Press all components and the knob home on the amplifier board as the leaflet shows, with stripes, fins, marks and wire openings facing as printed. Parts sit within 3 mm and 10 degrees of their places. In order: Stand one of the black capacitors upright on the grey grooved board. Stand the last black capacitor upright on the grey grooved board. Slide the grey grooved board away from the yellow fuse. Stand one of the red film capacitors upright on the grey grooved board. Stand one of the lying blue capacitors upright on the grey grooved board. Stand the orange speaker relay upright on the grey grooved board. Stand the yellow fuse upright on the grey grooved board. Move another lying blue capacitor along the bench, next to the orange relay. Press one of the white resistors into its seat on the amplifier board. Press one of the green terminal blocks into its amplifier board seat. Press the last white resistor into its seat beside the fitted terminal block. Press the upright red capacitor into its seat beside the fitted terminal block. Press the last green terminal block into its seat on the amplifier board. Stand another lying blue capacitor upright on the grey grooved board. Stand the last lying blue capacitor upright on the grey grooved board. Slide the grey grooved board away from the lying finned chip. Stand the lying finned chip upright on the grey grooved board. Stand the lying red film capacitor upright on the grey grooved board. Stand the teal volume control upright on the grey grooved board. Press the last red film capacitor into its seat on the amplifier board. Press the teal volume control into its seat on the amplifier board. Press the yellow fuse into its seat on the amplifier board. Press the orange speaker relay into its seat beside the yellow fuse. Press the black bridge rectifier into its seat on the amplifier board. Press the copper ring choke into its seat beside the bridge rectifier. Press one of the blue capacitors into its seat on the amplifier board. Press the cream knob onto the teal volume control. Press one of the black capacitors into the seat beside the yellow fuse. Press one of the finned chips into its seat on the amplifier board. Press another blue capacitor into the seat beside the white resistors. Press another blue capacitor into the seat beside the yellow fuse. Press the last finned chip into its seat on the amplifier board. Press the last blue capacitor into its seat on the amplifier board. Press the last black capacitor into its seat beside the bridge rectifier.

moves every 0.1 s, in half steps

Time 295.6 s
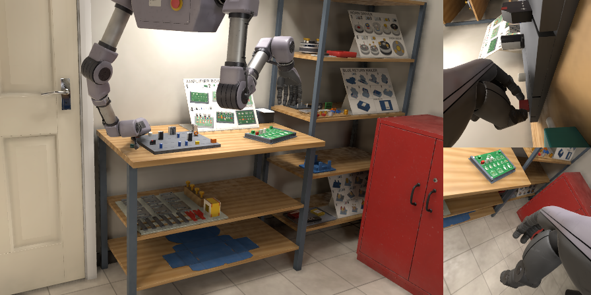C516 R565569674494598479550521584060t515509625i524584626m505584625r486585622l464584610e513554609 L408631757455548575426527439005t515468625i522438626m505456568r488459560l473462555e385547667

Lt501498500i500502500
Lt500501500i500499500
hold
Lt500501500i500499500
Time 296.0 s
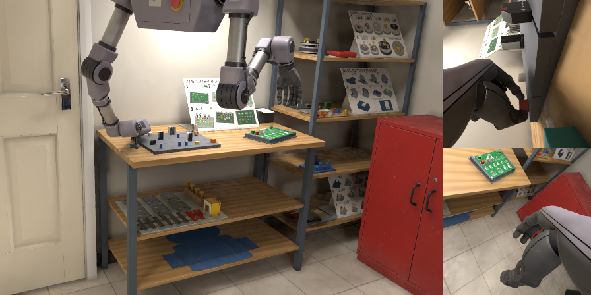C516 R565569674494598479550521584060t515509625i524584626m505584625r486585622l464584610e513554609 L408631757455548575426527438007t515469625i522437627m505456568r488459560l473462555e385547667

Lt500501500i500499500
Lt500503500i500497500
Lt500506499i500494499m500500502r500500502l500500501
Lm500500504r500501504l500501503
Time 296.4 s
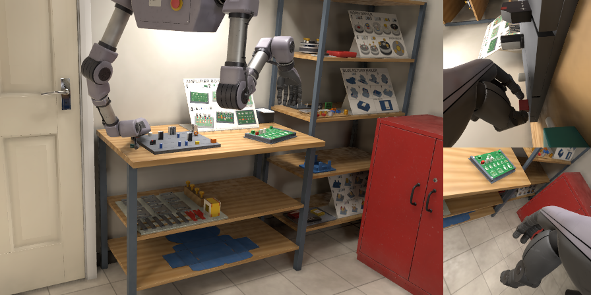C516 R565569674494598479550521584060t515509625i524584626m505584625r486585622l464584610e513554609 L408631757455548575426527438012t515472625i522434626m505456568r488459561l473462555e385547667

Lt500504500i500498500m500500505r500501504l500501504
Lm500500504r500501503
Li500501500r500500502l500500502
hold
Lm500500501r500500501
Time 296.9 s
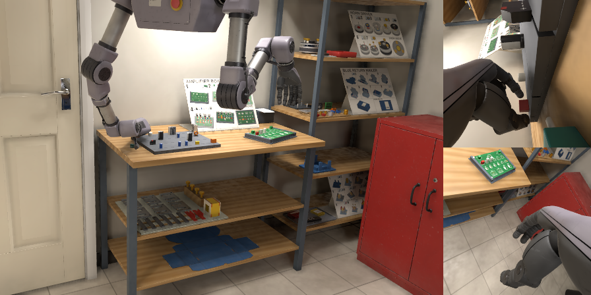C516 R565569674494598479550521584060t515509625i524584626m505584625r486585622l464584610e513554609 L408631757455548575426527439017t515476625i522432626m505457574r489460566l473463559e385547667

hold
hold
L501484495
L503466489t500498500i500501500
L504446484
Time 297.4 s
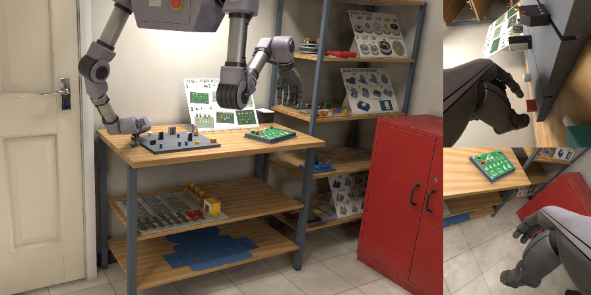C516 R565569674494598479550521584060t515509625i524584626m505584625r486585622l464584610e513554609 L408627755455548575426527438015t515475625i522432626m505457574r489460566l473463559e384546665

L506434483
L504438488
L500448496
L492442507503498501500
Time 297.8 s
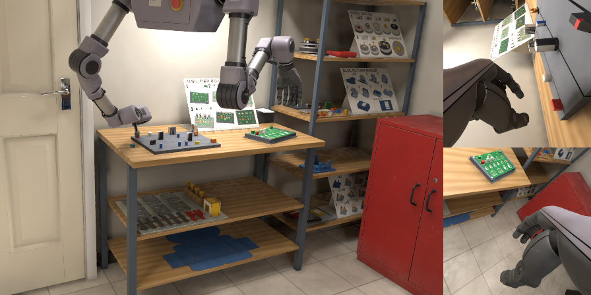C516 R565569674494598479550521584060t515509625i524584626m505584625r486585622l464584610e513554609 L409616753455548575426526438014t515474625i522433626m505457574r489460566l473463559e377541657

L483434515502492503500
L471440526503486505500
L458454535501480506500
L439464543499472510500
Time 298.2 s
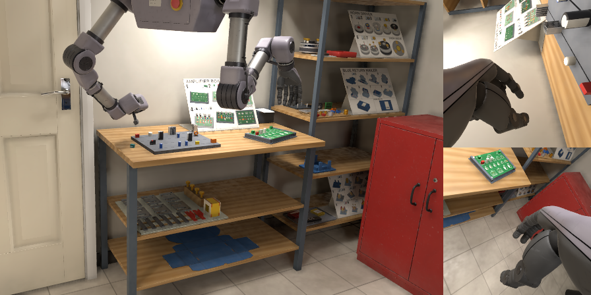C516 R565569674494598479550521584060t515509625i524584626m505584625r486585622l464584610e513554609 L401603759445547569432524430014t515474625i522433626m505457574r489460566l473463559e372537657

L422466549494464513500
L407474546486456515500
L395484539475452517500
L392504522461452516500
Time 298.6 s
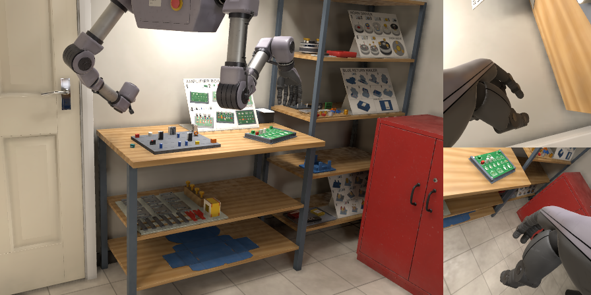C516 R565569674494598479550521584060t515509625i524584626m505584625r486585622l464584610e513554609 L383598766426547547452511413014t515474625i522433626m505457574r489460566l473463559e370537662

L399522507450456514500
L418538488438466509500
L441550475431476501500
L468562461422486490500
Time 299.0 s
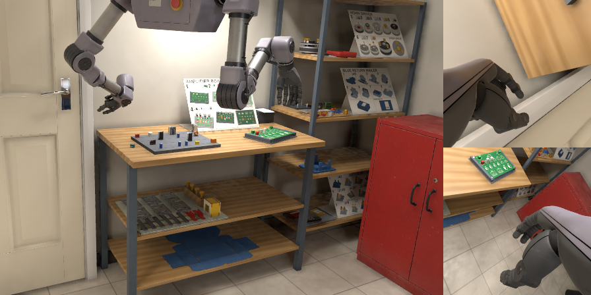C516 R565569674494598479550521584060t515509625i524584626m505584625r486585622l464584610e513554609 L364607761417555502475464410014t515474625i522433626m505457574r489460566l473463559e368537671

L493566453419496481500
L524564446417510470500
L546560445421520461500
L569550447426530451500
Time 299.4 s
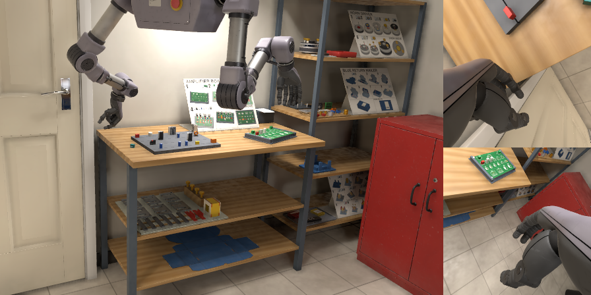C516 R565569674494598479550521584060t515509625i524584626m505584625r486585622l464584610e513554609 L369619751427564477459432439014t515474625i522433626m505457574r489460566l473463559e368538680

L586540449433536442500
L595524457445540435500
L599512462456540433500
L595502469464538435500
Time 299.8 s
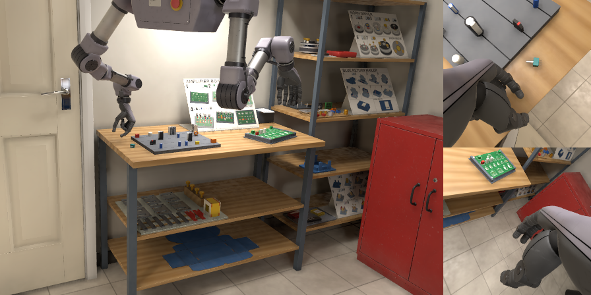C516 R565569674494598479550521584060t515509625i524584626m505584625r486585622l464584610e513554609 L391626741454582466416447488014t515474625i522433626m505457574r489460566l473463559e370539687

L588494476473534439500
L576490483482528446500
L565490487487524452500
L550498491491518461500
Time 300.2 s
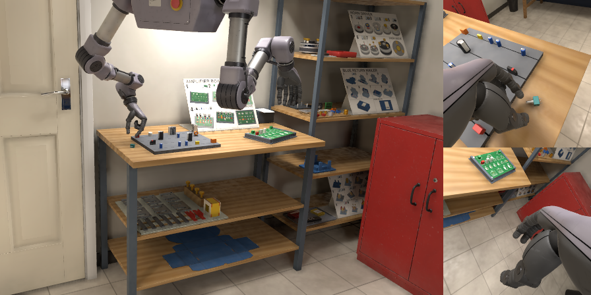C516 R565569674494598479550521584060t515509625i524584626m505584625r486585622l464584610e513554609 L408624737478590463402482512014t515474625i522433626m505457574r489460566l473463559e372540692

L535506496494512474500
L518514499496506486500
L506518499
hold
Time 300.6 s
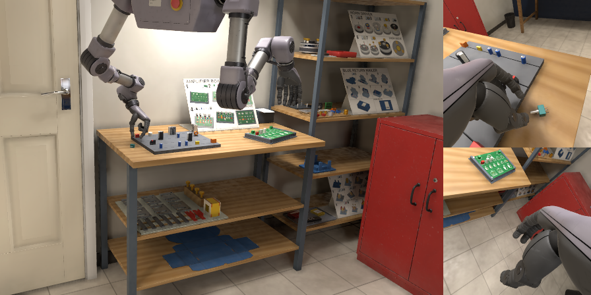C516 R565569674494598479550521584060t515509625i524584626m505584625r486585622l464584610e513554609 L411627737485591462402491516014t515474625i522433626m505457574r489460566l473463559e376542695

hold
hold
hold
hold
L489514478
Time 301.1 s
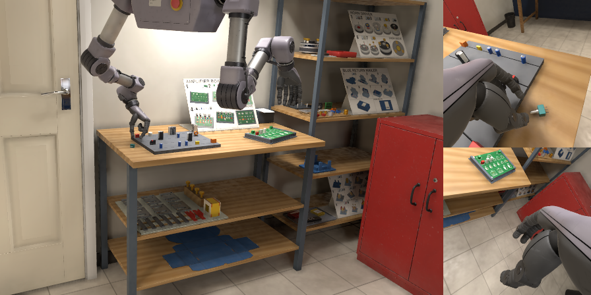C516 R565569674494598479550521584060t515509625i524584626m505584625r486585622l464584610e513554609 L411627737485591462402491516014t515474625i522433626m505457574r489460566l473463559e376542695

L479526461
L480534458
L488530477
L498524492
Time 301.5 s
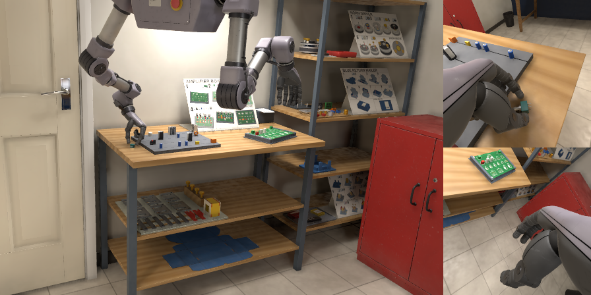C516 R565569674494598479550521584060t515509625i524584626m505584625r486585622l464584610e513554609 L408634730485591462402491516014t515474625i522433626m505457574r489460566l473463559e376543691

L499518498
L500512500
hold
hold
Lt501498500i500503500
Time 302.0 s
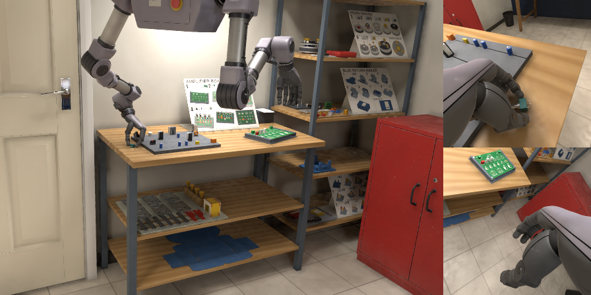C516 R565569674494598479550521584060t515509625i524584626m505584625r486585622l464584610e513554609 L408636730485591462402491516014t515474625i522433626m505457574r489460566l473463559e378544691

Lt500495500i499506500
Lt500495500
Lt500495500i499506500
Lt500495500i499506500
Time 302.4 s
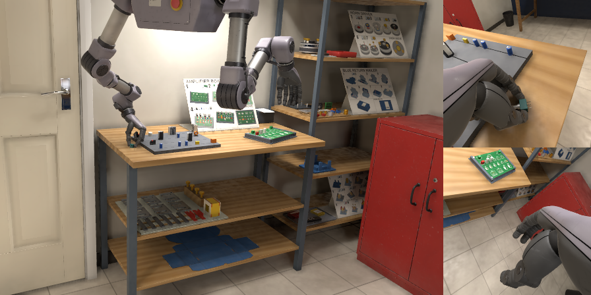C516 R565569674494598479550521584060t515509625i524584626m505584625r486585622l464584610e513554609 L408636730485591462402491516006t515469625i522439626m505457574r489460566l473463559e378544691

Lt501498499i500503499
Lt501494498i500507497m500500498r500500498l500500499
Lm500500497r500500497l500500497
Lm500500497r500500497
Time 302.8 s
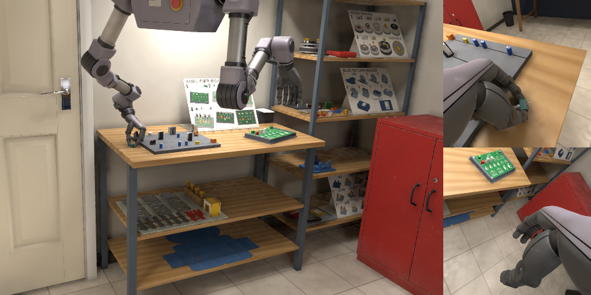C516 R565569674494598479550521584060t515509625i524584626m505584625r486585622l464584610e513554609 L408636730485591462402491516005t515469624i522441626m505456572r489460564l473462558e378544691

L500500500i500505499m500500497r500500497l500500498
Lm500500497r500499498l500499498
Lr500499498
hold
hold
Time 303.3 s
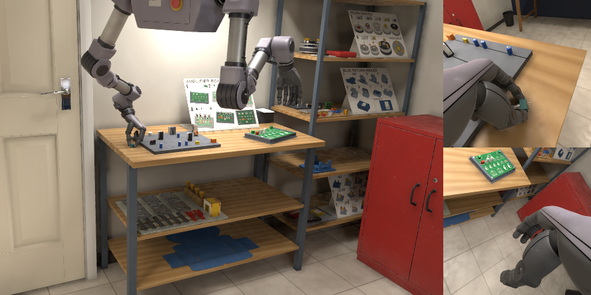C516 R565569674494598479550521584060t515509625i524584626m505584625r486585622l464584610e513554609 L408636730485591462402491516005t515468624i522440626m505456569r489459561l473462555e378544691

L500492500
L500484500
L500472500
L497462499499498503500
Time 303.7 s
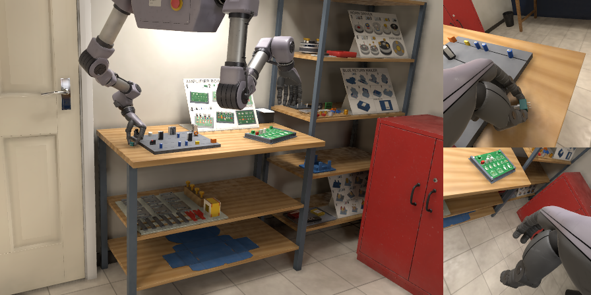C516 R565569674494598479550521584060t515509625i524584626m505584625r486585622l464584610e513554609 L408633730485591462402491516005t515468624i522440626m505456569r488459561l473462555e376542690

L488454503501496509500
L480454505502492515500
L466474509505486525500
L452500513510482536500
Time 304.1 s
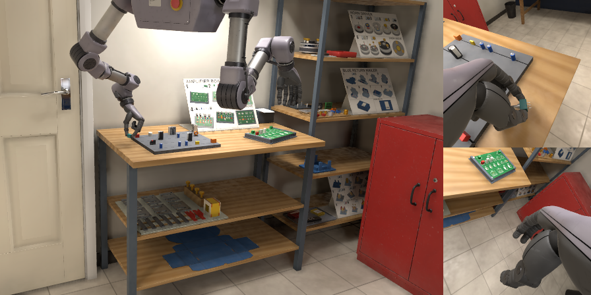C516 R565569674494598479550521584060t515509625i524584626m505584625r486585622l464584610e513554609 L405625730479590463402483512005t515468624i522440626m505456569r488459561l473462555e367537688

L435514516514476547500
L426512521520470553500
L415506530531464560500
L409498538542460566500
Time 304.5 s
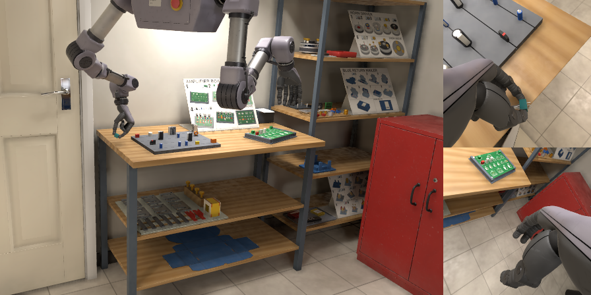C516 R565569674494598479550521584060t515509625i524584626m505584625r486585622l464584610e513554609 L387626735452581467418445485005t515468624i522440626m505456569r488459561l473462555e365536683

L413486542551460563500
L421472547561462559500t501494499i500507498m500500499
L436458552569468554500t501493499i499508498r500500499l500500499
L458450551573476545500m500500498
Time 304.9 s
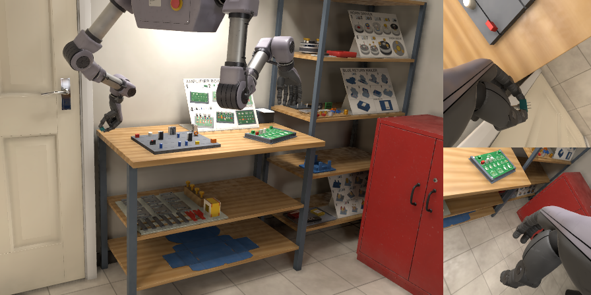C516 R565569674494598479550521584060t515509625i524584626m505584625r486585622l464584610e513554609 L370620745428566479455433441005t514468625i522440626m505456568r488459560l473462555e366536675

L485444549577488536500r500499499
L507442543578498526500
L536444532576508515500
L558450524572516508500
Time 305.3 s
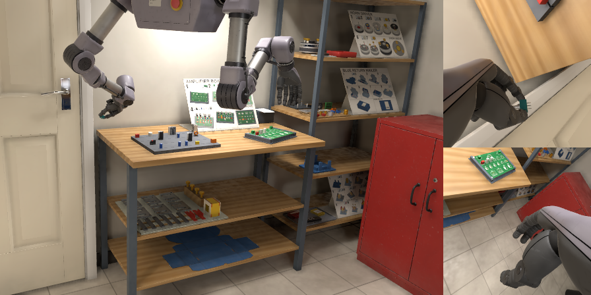C516 R565569674494598479550521584060t515509625i524584626m505584625r486585622l464584610e513554609 L370608755417555509469467411005t514468625i522441626m505456566r488458559l473462554e370538664

L582464509563528500500
L600476496554536493500
L612492477542542489500
L617508463533544485500
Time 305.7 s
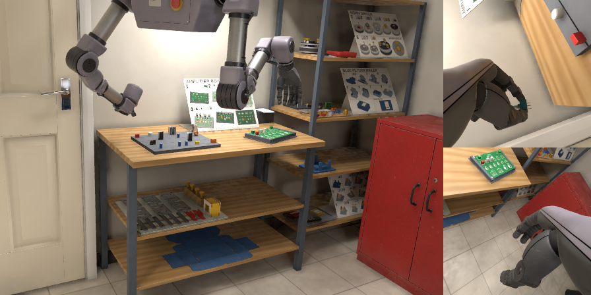C516 R565569674494598479550521584060t515509625i524584626m505584625r486585622l464584610e513554609 L390602757425546547449504414005t514468625i522441626m505456566r488458559l473462554e376539654

L607524453521544485500
L593532449511540487500
L574536452504532491500
L557538459502526492500
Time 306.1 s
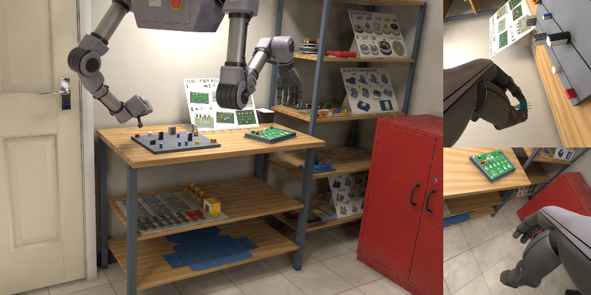C516 R565569674494598479550521584060t515509625i524584626m505584625r486585622l464584610e513554609 L410607748445545570429518432005t514468625i522441626m505456566r488458559l473462554e380539648

L540544469500518493500
L524550481498512497500
L512546493
L505536497
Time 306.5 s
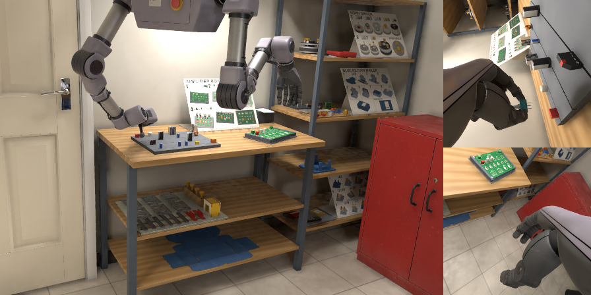C516 R565569674494598479550521584060t515509625i524584626m505584625r486585622l464584610e513554609 L417616744452547575424520439005t514468625i522441626m505456566r488458559l473462554e383541649

L502518499499502498500
Lt502495499i500506498
Lm500500501
Lr500501501
